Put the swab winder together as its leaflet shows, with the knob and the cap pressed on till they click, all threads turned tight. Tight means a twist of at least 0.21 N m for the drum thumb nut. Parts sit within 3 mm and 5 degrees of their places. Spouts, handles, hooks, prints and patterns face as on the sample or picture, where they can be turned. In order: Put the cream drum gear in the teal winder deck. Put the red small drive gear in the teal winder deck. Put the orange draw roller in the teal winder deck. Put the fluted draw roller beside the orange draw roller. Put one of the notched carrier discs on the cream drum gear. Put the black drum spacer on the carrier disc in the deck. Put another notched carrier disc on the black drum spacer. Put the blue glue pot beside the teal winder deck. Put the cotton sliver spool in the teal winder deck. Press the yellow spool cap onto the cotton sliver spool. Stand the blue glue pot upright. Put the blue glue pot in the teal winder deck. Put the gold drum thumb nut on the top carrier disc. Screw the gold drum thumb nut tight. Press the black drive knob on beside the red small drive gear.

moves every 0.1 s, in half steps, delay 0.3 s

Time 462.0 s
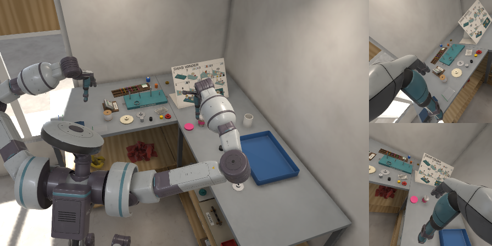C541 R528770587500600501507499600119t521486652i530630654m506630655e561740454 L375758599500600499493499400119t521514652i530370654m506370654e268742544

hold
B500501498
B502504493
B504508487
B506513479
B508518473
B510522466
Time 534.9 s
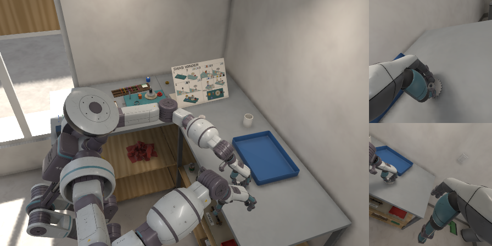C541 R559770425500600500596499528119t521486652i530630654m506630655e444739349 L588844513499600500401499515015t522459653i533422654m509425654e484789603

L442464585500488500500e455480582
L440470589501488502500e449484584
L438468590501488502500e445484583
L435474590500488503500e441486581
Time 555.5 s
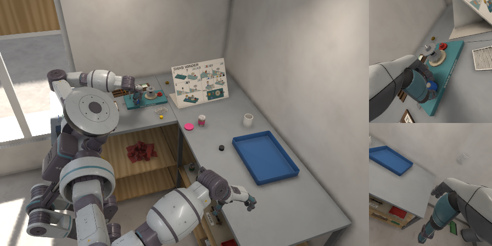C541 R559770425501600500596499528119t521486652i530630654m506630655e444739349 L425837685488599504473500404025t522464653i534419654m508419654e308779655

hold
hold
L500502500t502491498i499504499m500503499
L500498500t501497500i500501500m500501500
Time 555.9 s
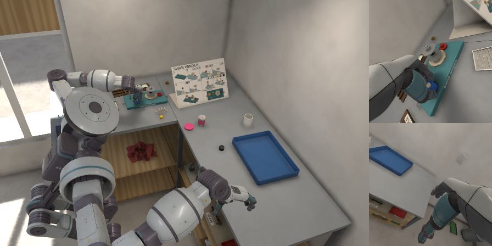C541 R559770425501600500596499528119t521486652i530630654m506630655e444739349 L425837685488599503473499404025t522464653i534419654m508419654e308779655

L500480500t500501500i500499500m500499500
L503456498500502500500
L520434490498510497500t500501500i500499500m500499500
L538424481496518491500i500499500m500499500e510510507
L558428473496524488500t500502500i500497500m500497500e524512515
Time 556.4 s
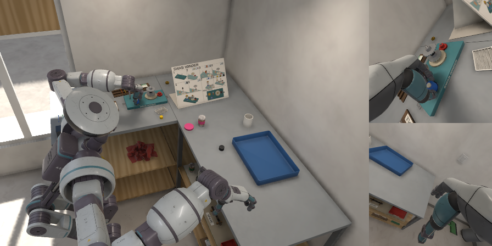C541 R559770425501600500596499528119t521486652i530630654m506630655e444739349 L425836685488599502473499404027t522465654i534418654m508418654e308779655

L568442471496524488500e534512522
L567460472494520489500t500503500
L553474477496516491500
L527488487t500501499i500501500
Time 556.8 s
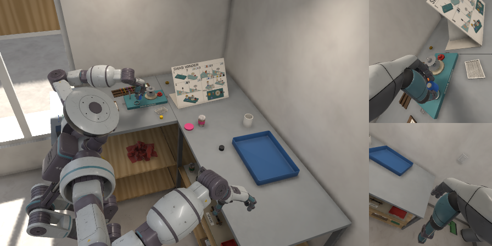C541 R559770425501600500596499528119t521486652i530630654m506630655e444739349 L432821682493600502462499407030t522466654i534416654m508417654e310780657

L509494496499504498500
L500500500
hold
hold
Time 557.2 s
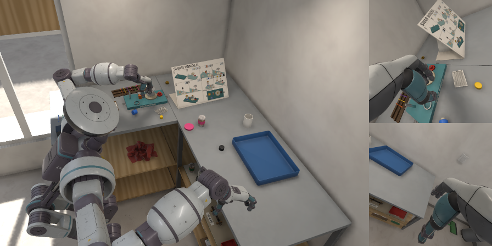C541 R559771425500600500596500528119t521486652i530630654m506630655e444739349 L443815677499600500452499412034t522469654i534414654m509415654e316781660

hold
hold
B499499501
B491497505
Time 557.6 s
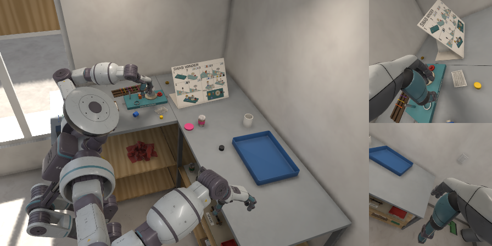C541 R559770425501600500596499528119t521486652i530630654m506630655e444739349 L443815677499600499451499413034t522469653i534415654m509415654e316781660

B479493512
B466487520
B454482527
B446479532
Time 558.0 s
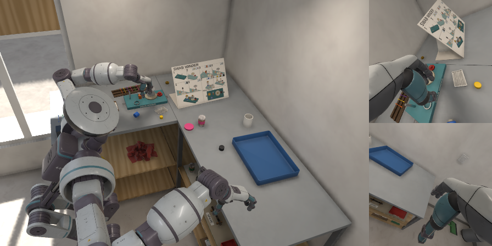C541 R559771426500600500596500528119t521486652i530630654m506630655e444739348 L442816677499600499452499412034t522469653i534415654m509415654e315781659

B441477535
B439476536
B441477535
B446479532
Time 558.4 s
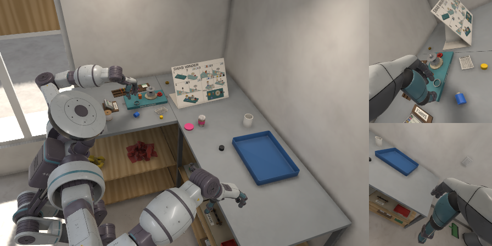C541 R548770428500600500594500535119t521486652i530630654m506630655e440739343 L414815671499600499458499409034t522469653i534415654m509415654e289781644

B454482527
B465486521
B478491514
B491496506
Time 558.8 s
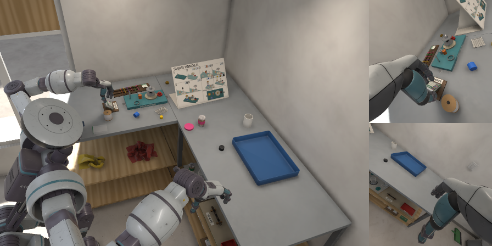C541 R533770430501600500590499544119t521486652i530630654m506630655e435739335 L376815658500600499467499406034t522469653i534415654m508415654e254781620

hold
hold
hold
hold
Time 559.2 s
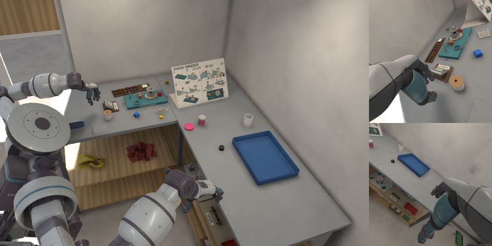C541 R527770430501600501588499548119t521486652i530630654m506630655e433739331 L359815651500600499471499404034t522469653i534415654m508415654e239781607

hold
hold
hold
Re501508502 L519506498500504500500t500503500i500497500m501497500e513512507
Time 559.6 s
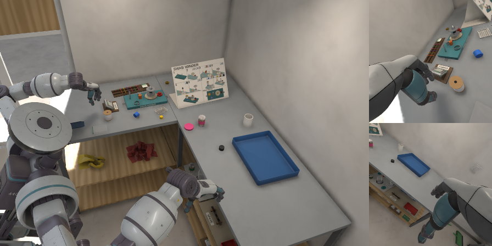C541 R528770431500600500588499548119t521486652i530630654m506630655e433739331 L361815652499600499471499404034t522469653i534415654m508415654e240781608

L535510493500508500500t500506500i500494500m501494500
L556520490500512500500t500509500i500491500m500491500
L566526490500514500500t500511500i500490500m500490500
L566540490500516500500t500508500
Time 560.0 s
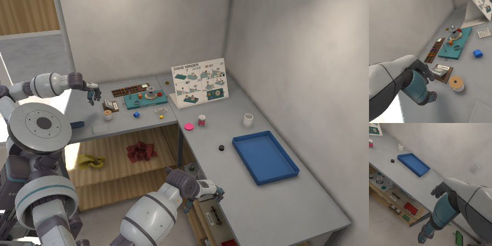C541 R528770431501600500588499548119t521486652i530630654m506630655e433740331 L361815652500600499471499404035t522469653i534415654m509414654e241781608

L558546491500516500500
L542546493502514499500
L524540495500510497500
L508524497
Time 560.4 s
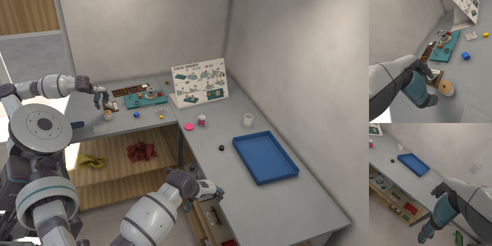C541 R528770431501600500588499548119t521486652i530630654m506630655e433740331 L374821650499600499461499408057t522481653i534404654m509403654e249781615

L500508500
L498500501500500500500
hold
L500502500
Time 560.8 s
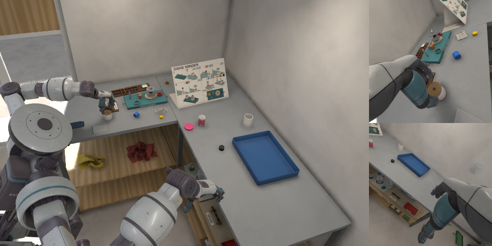C541 R528770431500600500588499548119t521486652i530630654m506630655e433740331 L380829649500600499455499411059t522482653i534403654m509402654e252780617

L500512500
L500524500
L500530500
L500532500e500506500
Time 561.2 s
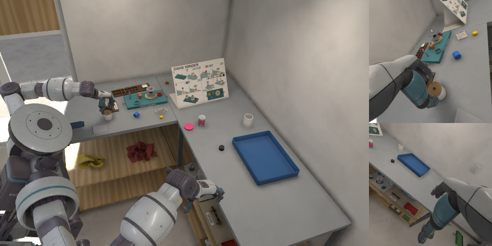C541 R528770431500600500588499548119t521486652i530630654m506630655e433740331 L380829649500600499455499411059t521482653i534403654m509402654e252780617

L500530500
L500526500500502500500
hold
L500506500
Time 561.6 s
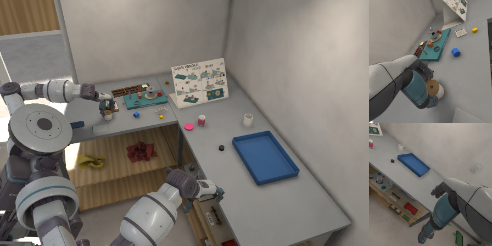C541 R528770431500600500588499548119t521486652i530630654m506630655e433740331 L380835649499600499455499411059t521482653i534403654m509402654e252781617

L500500500
hold
hold
hold
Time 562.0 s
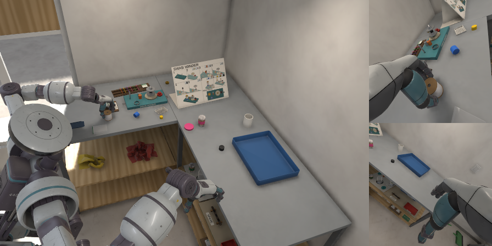C541 R528770431500600500588499548119t521486652i530630654m506630655e433740331 L380838649499600499454499411059t521482653i534403654m509402654e252781617

Lt500495500i500503500m500503500
Lt500494500i500505500m500505500
Lt500494500
Lt500496500i500505500m500504500
Lt500497500i500504500m500504500
Lt500497500i500504500m500504500
Lt500497500i500504500m500504500
